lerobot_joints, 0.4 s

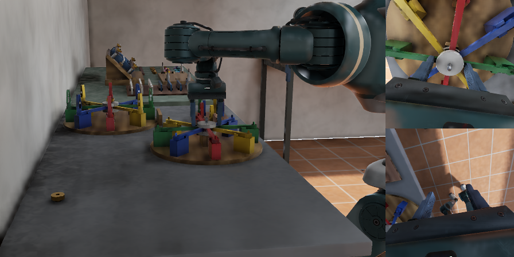R joints 97 46 -91 93 -86 93 -106, 499 -235 178, 1 0 -100, -46 -89 0, 69. L joints 89 39 -98 93 -91 81 21, 496 180 82, 0 -1 -100, 54 84 -1, 67. Torso joints 366. Base. Camera -636 1100 427, 77 -59 -24, -61 -79 0
{"right_j1.pos": 96.7, "right_j2.pos": 46.3, "right_j3.pos": -91.3, "right_j4.pos": 93.0, "right_j5.pos": -85.8, "right_j6.pos": 93.0, "right_j7.pos": -105.6, "right_grip.pos": 63, "left_j1.pos": 89.4, "left_j2.pos": 39.0, "left_j3.pos": -98.4, "left_j4.pos": 92.5, "left_j5.pos": -90.6, "left_j6.pos": 80.7, "left_j7.pos": 20.9, "left_grip.pos": 61, "t1.pos": 366.1, "forward.pos": 0.0, "left.pos": 0.0, "turn_left.pos": 0.0}

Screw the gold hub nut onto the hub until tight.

{"right_j1.pos": 96.7, "right_j2.pos": 46.2, "right_j3.pos": -91.3, "right_j4.pos": 93.0, "right_j5.pos": -85.8, "right_j6.pos": 93.0, "right_j7.pos": -105.5, "right_grip.pos": 63, "left_j1.pos": 91.5, "left_j2.pos": 45.7, "left_j3.pos": -97.3, "left_j4.pos": 96.4, "left_j5.pos": -89.4, "left_j6.pos": 83.1, "left_j7.pos": 19.3, "left_grip.pos": 61, "t1.pos": 366.0, "forward.pos": 0.0, "left.pos": -0.1, "turn_left.pos": 0.0}
